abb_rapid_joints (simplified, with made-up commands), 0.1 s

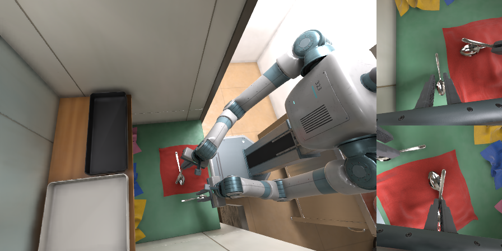R joints 26 -6 -43 92 4 -100 -18, 577 74 852, 30 5 -95, 85 -46 24, 6. L joints 2 3 -7 122 -3 -101 6, 517 238 854, 39 8 -92, 2 -100 -7, 22. Torso joints 848. Base. Camera 696 257 1850, -16 -38 -91, -98 13 12
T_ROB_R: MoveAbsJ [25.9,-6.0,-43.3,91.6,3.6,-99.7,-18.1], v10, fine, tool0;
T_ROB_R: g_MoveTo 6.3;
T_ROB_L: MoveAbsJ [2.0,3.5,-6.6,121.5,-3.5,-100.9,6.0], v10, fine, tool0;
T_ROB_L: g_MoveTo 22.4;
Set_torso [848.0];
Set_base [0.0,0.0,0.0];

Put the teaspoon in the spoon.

T_ROB_R: MoveAbsJ [25.9,-3.4,-45.3,93.5,6.4,-96.9,-24.1], v150, fine, tool0;
T_ROB_R: g_MoveTo 0.0;
